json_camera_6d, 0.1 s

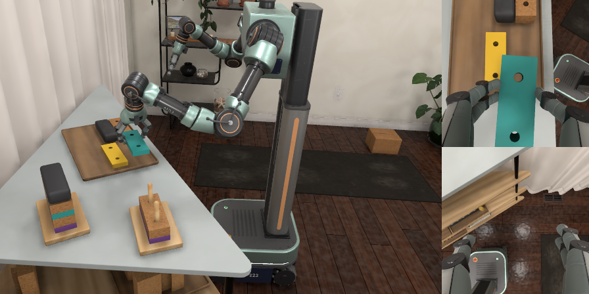R -258 -406 1899, -39 81 44, -1 -49 87, 126, tips 0 -75 146, 12 74 147, -12 74 147. L -318 -36 1325, -21 66 72, 89 -18 42, 51, tips 0 38 145, 12 -30 146, -12 -31 146. Base. Camera 1546, 5 -87 -48
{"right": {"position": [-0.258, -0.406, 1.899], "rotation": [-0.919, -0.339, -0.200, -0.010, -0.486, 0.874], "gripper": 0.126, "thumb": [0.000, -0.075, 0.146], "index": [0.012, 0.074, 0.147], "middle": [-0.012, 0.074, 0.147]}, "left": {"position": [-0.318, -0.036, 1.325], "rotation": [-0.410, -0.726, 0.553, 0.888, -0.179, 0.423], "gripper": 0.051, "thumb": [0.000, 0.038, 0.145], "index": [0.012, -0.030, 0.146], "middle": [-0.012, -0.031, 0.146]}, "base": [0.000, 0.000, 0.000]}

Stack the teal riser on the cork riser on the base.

{"right": {"position": [-0.258, -0.406, 1.900], "rotation": [-0.919, -0.340, -0.200, -0.010, -0.486, 0.874], "gripper": 0.126, "thumb": [0.000, -0.075, 0.146], "index": [0.012, 0.074, 0.147], "middle": [-0.012, 0.074, 0.147]}, "left": {"position": [-0.308, -0.025, 1.273], "rotation": [-0.388, -0.729, 0.564, 0.900, -0.167, 0.402], "gripper": 0.036, "thumb": [0.000, 0.004, 0.134], "index": [0.012, -0.005, 0.138], "middle": [-0.012, -0.006, 0.138]}, "base": [0.000, 0.000, 0.000]}
